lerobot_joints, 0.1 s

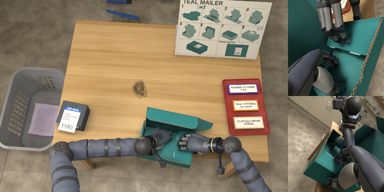R joints 12 47 -21 116 88 -67 -49, 407 -155 804, 4 25 -97, 17 95 25, 49, tips 15 14 125, 21 77 125, 4 79 125, -13 78 122, -28 80 109. L joints 59 25 -88 109 34 -61 46, 443 -45 757, 1 0 -100, -70 71 -1, 55, tips 15 -12 124, 24 -82 125, 6 -82 125, -10 -40 66, -22 -39 60. Torso joints 627. Base. Camera 95 11 2124, 39 3 -92, 5 -100 -1
{"right_j1.pos": 12.0, "right_j2.pos": 47.2, "right_j3.pos": -21.2, "right_j4.pos": 115.9, "right_j5.pos": 87.7, "right_j6.pos": -67.4, "right_j7.pos": -49.3, "right_grip.pos": 51, "right_thumb_x.pos": 15.0, "right_thumb_y.pos": 14.4, "right_thumb_z.pos": 124.5, "right_index_x.pos": 20.7, "right_index_y.pos": 77.4, "right_index_z.pos": 125.4, "right_middle_x.pos": 3.9, "right_middle_y.pos": 78.9, "right_middle_z.pos": 125.4, "right_ring_x.pos": -12.7, "right_ring_y.pos": 77.7, "right_ring_z.pos": 121.6, "right_little_x.pos": -28.0, "right_little_y.pos": 80.0, "right_little_z.pos": 109.2, "left_j1.pos": 58.7, "left_j2.pos": 24.9, "left_j3.pos": -88.0, "left_j4.pos": 109.4, "left_j5.pos": 33.6, "left_j6.pos": -60.7, "left_j7.pos": 46.1, "left_grip.pos": 57, "left_thumb_x.pos": 15.0, "left_thumb_y.pos": -11.9, "left_thumb_z.pos": 124.3, "left_index_x.pos": 23.8, "left_index_y.pos": -82.1, "left_index_z.pos": 125.3, "left_middle_x.pos": 6.2, "left_middle_y.pos": -81.7, "left_middle_z.pos": 125.3, "left_ring_x.pos": -10.3, "left_ring_y.pos": -39.8, "left_ring_z.pos": 65.8, "left_little_x.pos": -21.6, "left_little_y.pos": -38.9, "left_little_z.pos": 59.7, "t1.pos": 626.8, "forward.pos": 0.0, "left.pos": 0.0, "turn_left.pos": 0.0}

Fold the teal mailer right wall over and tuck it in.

{"right_j1.pos": 17.4, "right_j2.pos": 46.7, "right_j3.pos": -27.1, "right_j4.pos": 116.7, "right_j5.pos": 79.4, "right_j6.pos": -71.8, "right_j7.pos": -42.0, "right_grip.pos": 50, "right_thumb_x.pos": 15.1, "right_thumb_y.pos": 12.6, "right_thumb_z.pos": 124.5, "right_index_x.pos": 20.7, "right_index_y.pos": 72.4, "right_index_z.pos": 125.4, "right_middle_x.pos": 3.9, "right_middle_y.pos": 79.4, "right_middle_z.pos": 125.5, "right_ring_x.pos": -12.7, "right_ring_y.pos": 72.7, "right_ring_z.pos": 121.6, "right_little_x.pos": -28.0, "right_little_y.pos": 75.0, "right_little_z.pos": 109.2, "left_j1.pos": 57.3, "left_j2.pos": 25.1, "left_j3.pos": -88.5, "left_j4.pos": 108.5, "left_j5.pos": 31.6, "left_j6.pos": -59.2, "left_j7.pos": 46.7, "left_grip.pos": 42, "left_thumb_x.pos": 20.0, "left_thumb_y.pos": -19.0, "left_thumb_z.pos": 124.4, "left_index_x.pos": 23.7, "left_index_y.pos": -82.4, "left_index_z.pos": 125.3, "left_middle_x.pos": 7.1, "left_middle_y.pos": -84.0, "left_middle_z.pos": 126.0, "left_ring_x.pos": -10.4, "left_ring_y.pos": -39.8, "left_ring_z.pos": 65.8, "left_little_x.pos": -21.3, "left_little_y.pos": -38.9, "left_little_z.pos": 59.8, "t1.pos": 625.8, "forward.pos": 0.0, "left.pos": 0.0, "turn_left.pos": 0.0}
